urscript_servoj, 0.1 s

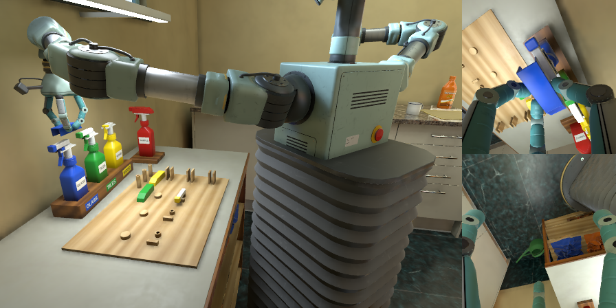R joints 0 116 15 126 -93 104 96, 306 -388 312, 0 0 -100, 0 100 0, 142, tips 0 -82 147, 71 41 147, -71 41 147. L joints 111 67 -98 61 -136 131 -5, 471 597 276, 0 0 -100, 67 75 0, 25, tips 0 26 146, 13 -11 144, -14 -11 144. Torso joints 392. Base. Camera -418 627 494, 77 -52 -36, -55 -83 2
servoj([0.0001, 2.0172, 0.2683, 2.2033, -1.6302, 1.8198, 1.6779]) # right
rq_move(0) # right
set_thumb([0.000, -0.082, 0.147]) # right
set_index([0.071, 0.041, 0.147]) # right
set_middle([-0.071, 0.041, 0.147]) # right
servoj([1.9399, 1.1622, -1.7051, 1.0704, -2.3754, 2.2901, -0.0899]) # left
rq_move(211) # left
set_thumb([0.000, 0.026, 0.146]) # left
set_index([0.013, -0.011, 0.144]) # left
set_middle([-0.014, -0.011, 0.144]) # left
set_torso([0.392])
set_base([0.000, 0.000, 0.0000])

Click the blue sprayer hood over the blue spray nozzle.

servoj([1.9033, 1.1728, -1.6763, 1.0784, -2.3689, 2.2377, -0.0388]) # left
rq_move(238) # left
set_thumb([0.000, 0.016, 0.143]) # left
set_index([0.012, -0.005, 0.143]) # left
set_middle([-0.012, -0.005, 0.142]) # left
set_base([0.000, 0.000, -0.0001])
